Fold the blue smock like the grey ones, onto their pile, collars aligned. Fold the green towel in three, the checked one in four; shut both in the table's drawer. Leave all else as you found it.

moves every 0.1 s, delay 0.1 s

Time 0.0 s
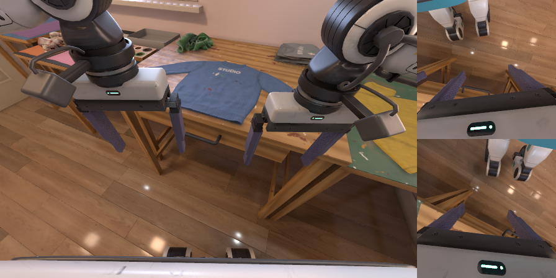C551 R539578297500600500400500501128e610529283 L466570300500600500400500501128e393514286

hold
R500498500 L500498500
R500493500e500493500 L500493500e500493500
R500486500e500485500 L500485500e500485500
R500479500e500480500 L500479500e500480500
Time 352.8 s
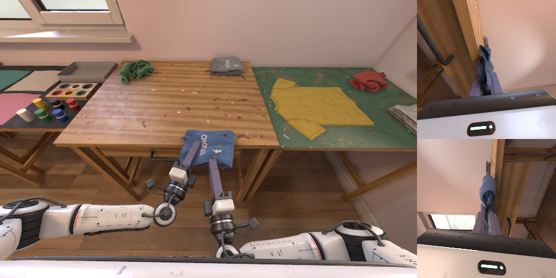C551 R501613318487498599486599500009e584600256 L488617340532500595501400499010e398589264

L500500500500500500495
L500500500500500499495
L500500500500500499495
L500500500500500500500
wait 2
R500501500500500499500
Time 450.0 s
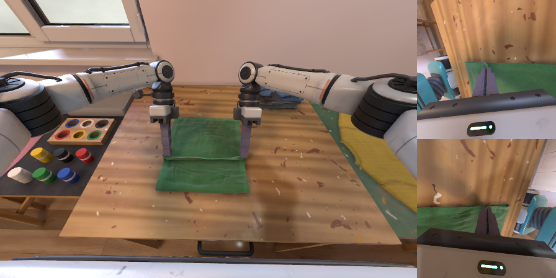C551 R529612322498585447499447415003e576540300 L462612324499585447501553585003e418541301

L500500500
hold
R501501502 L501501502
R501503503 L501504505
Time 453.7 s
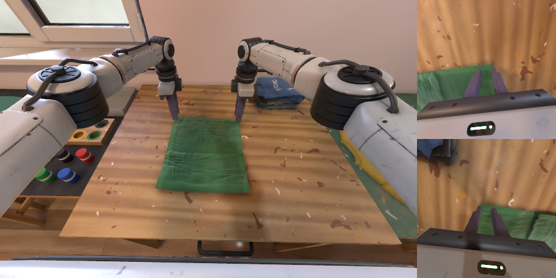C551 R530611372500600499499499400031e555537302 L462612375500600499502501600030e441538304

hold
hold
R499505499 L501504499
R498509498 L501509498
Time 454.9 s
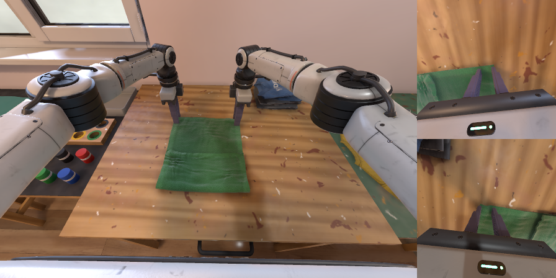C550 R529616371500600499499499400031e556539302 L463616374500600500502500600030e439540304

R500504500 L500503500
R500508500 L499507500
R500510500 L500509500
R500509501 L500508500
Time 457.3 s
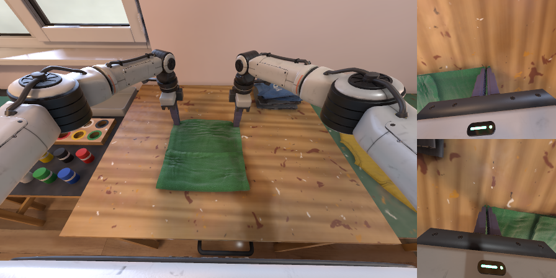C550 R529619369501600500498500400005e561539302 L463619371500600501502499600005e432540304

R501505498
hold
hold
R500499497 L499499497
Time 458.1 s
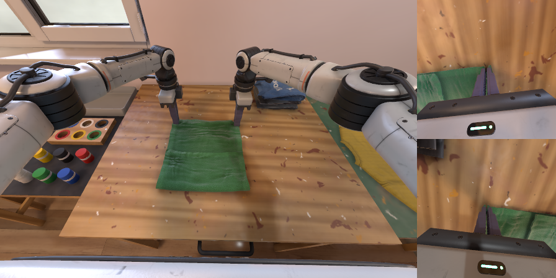C550 R529614367501600500498500400005e565536302 L463614370499600500502500600005e429537303

R500487497 L500487497
L499494498
R500498499
L500500500
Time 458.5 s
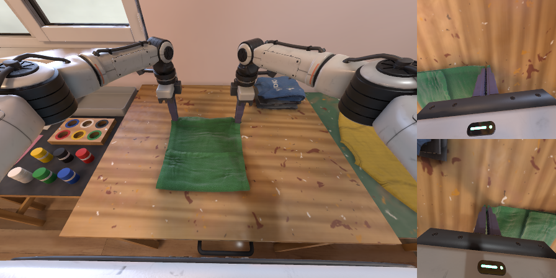C550 R529610366500600500498500400005e567534302 L463610369499600500502500600003e428535303

hold
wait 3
R500497499 L500497498501500500500
R500493496501500500500 L500493496
R500489494502500500500 L499489494502500499500
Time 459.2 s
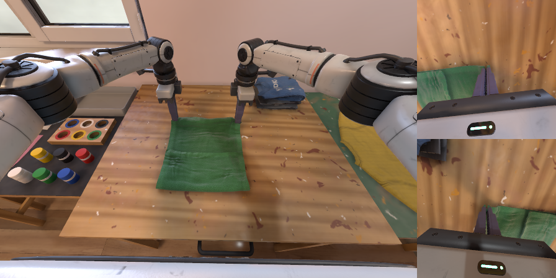C551 R529610365500600500499500400005e567534302 L463610368499600500502500600003e426535303

R500486492503500500500 L499486492502500499500
R500482490504500500500 L499482489503500500500
R500479487504500501500e522482494 L500479486504500500500e477483493
R500479484503500501500 L500479483504500500500
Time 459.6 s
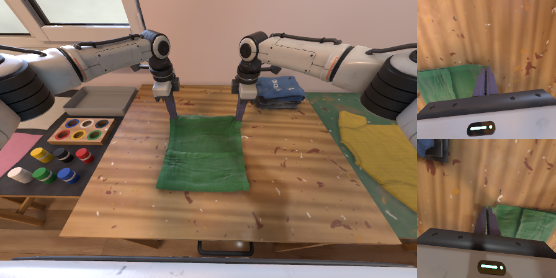C551 R529604362501600505499505400005e575529300 L463604365500600504502496600003e419531301

R500480482503500500500 L499479481503500500500
R499481480503500500500 L498481480503500500500
R499481479503500500500 L499482479503500499500
R500483478503500500500 L499484478503500499500
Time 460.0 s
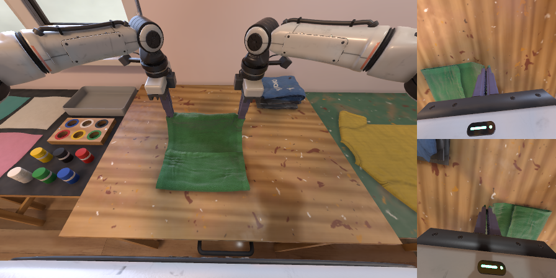C551 R528595354500599510499510401005e584522297 L462594357500599511502489599003e409524297

R500486477503500500500 L499485477503500500500
R500489476503500500500e515489491 L499489475503500501500
R500493474503500500500e514490491 L499492473503500500500
R500495473504500500500e513492491 L498496473503500500500
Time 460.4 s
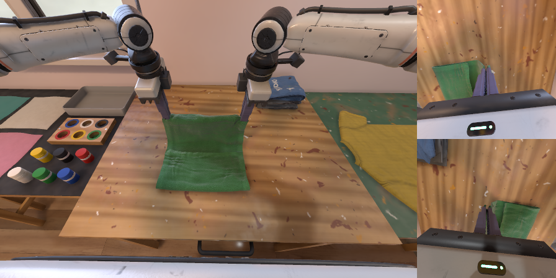C551 R528588344500599516499516401005e592517293 L462588347501599516502484599003e400521293

R500497473503500499500e512494492 L498497473504500500500
R500501474503500500500e510496493 L499501473503500500500
R499506474503500500500 L499506474503500500500
R499509474503500500500 L499510475503500500500
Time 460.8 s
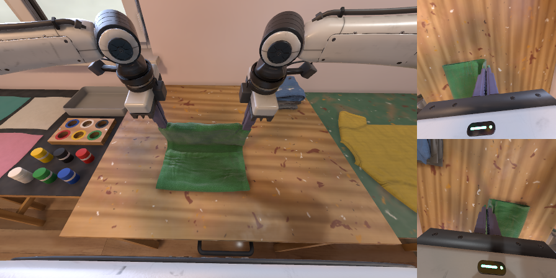C550 R528587333500598522499522402005e598515289 L462587335501598522502478598003e393520288

R500510475503500500500 L499511474503500500500e492500493
R500513476503500500500 L499513475503500500500
R500515477503500499500 L499514477504500500500
R500517478503500499500 L499517478503500500500
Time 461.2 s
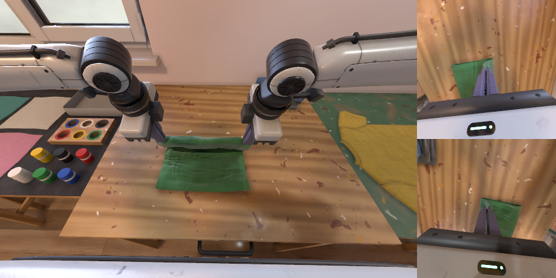C550 R528592322500596527498527404005e601515288 L461592324501596527501473596003e389520284

R499518479503500500500 L499519479503500501500
R500520479503500500500 L499520480503500501500
R500520480503500500500 L499519480503500500500
R500519481503500500500 L499520481503500500500
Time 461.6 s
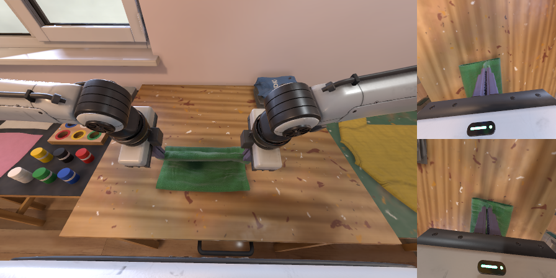C551 R528600312500595532499532405005e601519288 L461600314501595532502468595003e387524284

R500518482503500500500e494507505 L499519483503500500500
R500517485 L499516485502500500500
R500514488501500500500 L499513487502500500500
R500511491501500499500 L500510491
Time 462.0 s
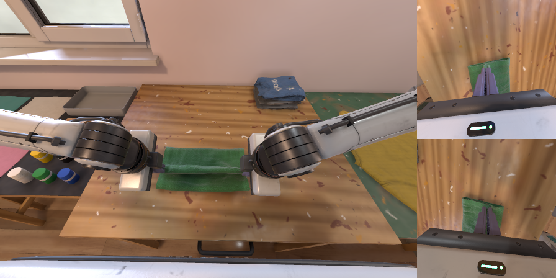C550 R528608305500593536498536407005e599522290 L461608307501593536501464593003e386529284

R500508493 L500508493
hold
R500501499500500500500
L500500500
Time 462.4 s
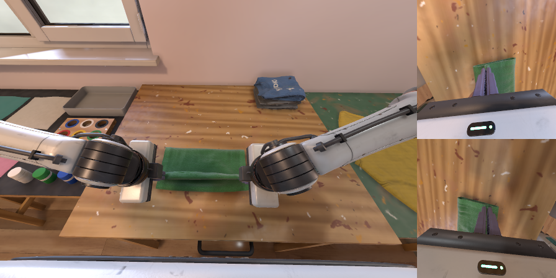C551 R527611302501593537499537407005e597525292 L461611304501593537501463593003e387532284

hold
R501500499 L500501500
R501503496498500500500 L499504497498500501500
R500506494495500500500 L499506494496500501500
R500505496 L500505495497500501500
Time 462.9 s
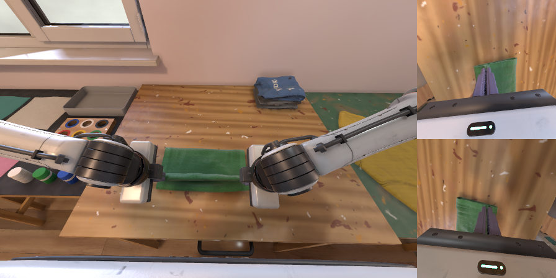C550 R528612301500594535499535406005e597525292 L461612303501594535502465594003e387532285

hold
hold
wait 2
R501500499499500500500 L499499499499500500510
R501500498499500500506 L499499498499500500508
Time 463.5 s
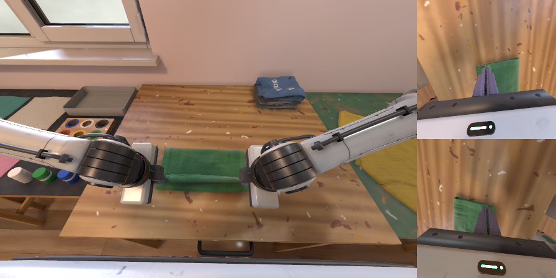C551 R528613300500594533499533406005e597526292 L461613302500594533502467594003e388532285

R500499497498500500500 L499500497498499500500e500495500
R500499495497500500514 L499500495497499500516
R500499494497501500500 L499499494497500500500
R500498492497501500517 L500497492496500500513
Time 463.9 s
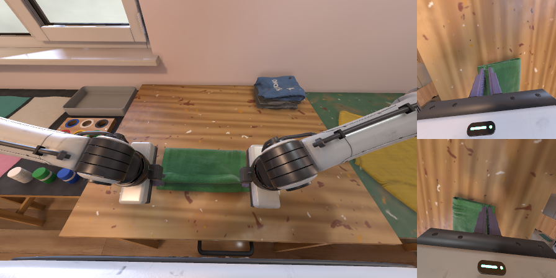C551 R528612298500595530499530405007e598525291 L460613300500595530501470595011e387531285

R500494488493500500500 L500493488493500500500
R501488484489500500500 L499488484489500500500
R503482486490500500500 L496482486490500500500
R505478490492499500503 L494478491492500500500
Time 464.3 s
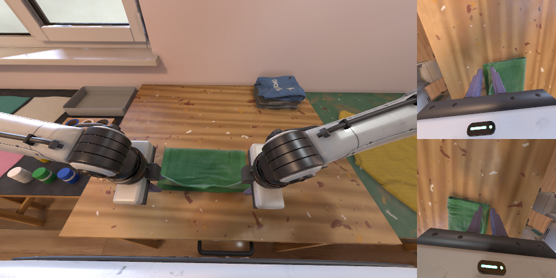C551 R528610293500598520498520402024e599524290 L460610295501598520501480598024e386529284

R508477495494500500500 L492478495494500501500
R510478500496500500500e515486487 L490478500495500500504
R513481506497500500500 L487480506497500500500
R515483510497500500503 L485482510498500500505
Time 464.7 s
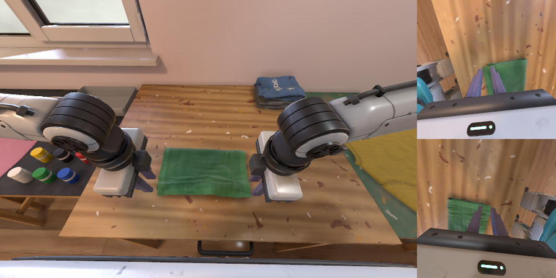C551 R531600291500599511498511401027e605518285 L457600293500599510501490599024e382524279

R516484511 L485484512498500500500
R515485511499500500500 L485485512
R512488508 L488488509499500501500
R509491506499500500500 L492492506499500501500
